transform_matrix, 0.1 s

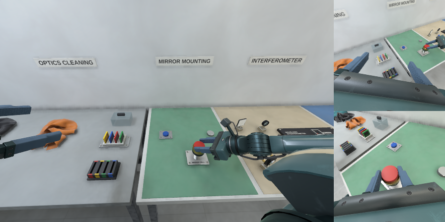R 378 -317 94, 71 42 -57, 51 -86 0, 45. L 435 135 336, 59 -65 -48, -80 -55 -24, 110. Base. Camera 109 -37 528, 74 -34 -58, -42 -91 0
right matrix: 0.490 0.508 0.709 0.378 0.286 -0.861 0.420 -0.317 0.824 -0.003 -0.567 0.094; gripper: 0.045
left matrix: 0.110 -0.799 0.591 0.435 -0.523 -0.552 -0.649 0.135 0.845 -0.237 -0.479 0.336; gripper: 0.110
base: 0.000 0.000 0.000

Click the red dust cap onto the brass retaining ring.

right matrix: 0.487 0.508 0.711 0.378 0.279 -0.861 0.424 -0.317 0.828 -0.008 -0.561 0.095; gripper: 0.062
left matrix: 0.110 -0.799 0.591 0.435 -0.523 -0.552 -0.650 0.135 0.845 -0.237 -0.479 0.336
